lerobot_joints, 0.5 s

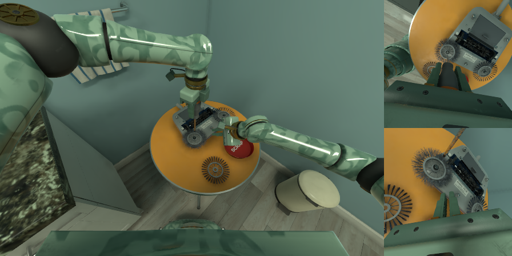R joints 53 47 -69 114 58 -56 -20, 502 -107 857, 48 49 -73, 82 5 57, 8. L joints 113 4 -110 78 135 -91 153, 507 -9 982, 0 2 -100, 84 -54 -1, 32. Torso joints 306. Base. Head 0 52. Camera 154 0 1335, 61 0 -79, 0 -100 0
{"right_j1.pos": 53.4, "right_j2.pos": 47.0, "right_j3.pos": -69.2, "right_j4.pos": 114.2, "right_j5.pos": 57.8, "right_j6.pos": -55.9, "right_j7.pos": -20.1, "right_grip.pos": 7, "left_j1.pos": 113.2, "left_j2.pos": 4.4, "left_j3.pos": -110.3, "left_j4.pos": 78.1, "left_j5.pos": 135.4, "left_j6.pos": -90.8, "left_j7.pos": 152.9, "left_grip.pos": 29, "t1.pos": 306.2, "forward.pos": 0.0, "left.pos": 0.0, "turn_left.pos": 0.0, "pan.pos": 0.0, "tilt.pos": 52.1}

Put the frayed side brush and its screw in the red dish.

{"right_j1.pos": 24.8, "right_j2.pos": 40.1, "right_j3.pos": -65.5, "right_j4.pos": 124.4, "right_j5.pos": -5.1, "right_j6.pos": -60.9, "right_j7.pos": -0.4, "right_grip.pos": 17, "left_j1.pos": 112.6, "left_j2.pos": 4.9, "left_j3.pos": -108.0, "left_j4.pos": 77.9, "left_j5.pos": 134.9, "left_j6.pos": -93.3, "left_j7.pos": 144.2, "left_grip.pos": 0, "t1.pos": 306.2, "forward.pos": 0.0, "left.pos": 0.0, "turn_left.pos": 0.0, "pan.pos": 0.0, "tilt.pos": 52.1}
